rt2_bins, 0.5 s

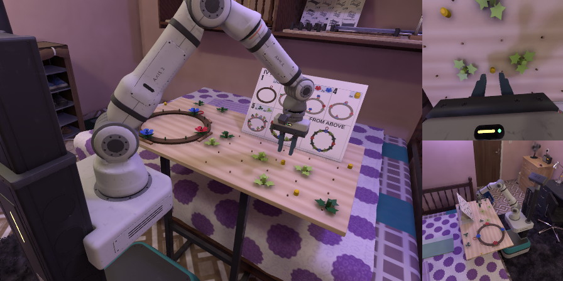R 476 -357 79, 0 0 -100, 0 100 0, 28. Base. Camera -304 -523 506, 75 46 -47, 54 -84 4

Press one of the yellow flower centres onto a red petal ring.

0 128 128 111 128 128 128 189 128 128 128
